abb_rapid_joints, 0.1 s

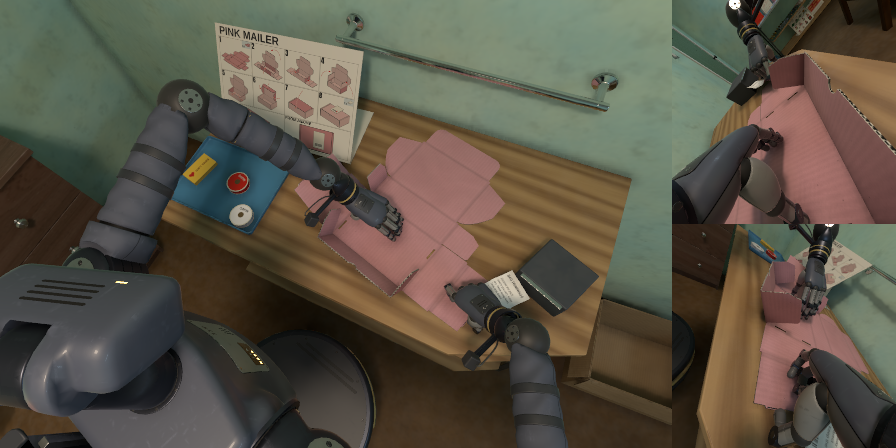R joints 38 65 -57 100 99 -50 -52, 469 -259 -2, 2 6 -100, 36 93 6, 29, tips 15 16 107, 16 78 108, 6 44 74, -10 40 66, -21 39 60. L joints 103 20 -140 94 -33 9 116, 523 28 14, 15 -1 -99, -11 99 -2, 96, tips 14 13 123, 21 -106 124, 4 -107 125, -13 -107 122, -28 -104 102. Torso joints 627. Base. Camera 202 -248 945, 26 35 -90, 62 -78 -12
T_ROB_R: MoveAbsJ [38.5,64.7,-56.9,100.2,99.2,-49.6,-51.6], vmax, fine, tool0;
T_ROB_R: g_MoveTo 29.3;
T_ROB_R: Set_thumb [14.8,16.3,106.9];
T_ROB_R: Set_index [15.9,77.6,107.6];
T_ROB_R: Set_middle [6.1,43.7,74.3];
T_ROB_R: Set_ring [-10.0,40.2,66.0];
T_ROB_R: Set_little [-21.1,39.4,60.2];
T_ROB_L: MoveAbsJ [102.8,19.9,-139.5,94.0,-33.4,8.7,115.7], vmax, fine, tool0;
T_ROB_L: g_MoveTo 96.0;
T_ROB_L: Set_thumb [14.2,12.6,122.7];
T_ROB_L: Set_index [21.1,-106.3,123.6];
T_ROB_L: Set_middle [4.1,-107.0,125.1];
T_ROB_L: Set_ring [-12.8,-106.8,121.8];
T_ROB_L: Set_little [-28.2,-104.3,102.2];
Set_torso [626.7];
Set_base [0.0,0.0,0.0];

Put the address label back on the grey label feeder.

T_ROB_R: MoveAbsJ [38.6,62.7,-58.0,102.0,95.7,-48.4,-46.8], vmax, fine, tool0;
T_ROB_R: g_MoveTo 29.1;
T_ROB_R: Set_thumb [17.8,16.3,106.9];
T_ROB_R: Set_index [15.5,77.7,107.7];
T_ROB_R: Set_middle [6.2,43.7,74.7];
T_ROB_R: Set_ring [-10.1,40.4,66.0];
T_ROB_R: Set_little [-20.7,39.4,60.5];
T_ROB_L: MoveAbsJ [101.8,23.6,-138.6,94.4,-34.2,11.0,113.3], vmax, fine, tool0;
T_ROB_L: Set_thumb [17.1,10.6,123.7];
T_ROB_L: Set_index [21.0,-106.3,123.6];
T_ROB_L: Set_middle [4.4,-107.0,125.5];
T_ROB_L: Set_ring [-12.5,-106.2,121.6];
T_ROB_L: Set_little [-28.0,-103.7,102.6];
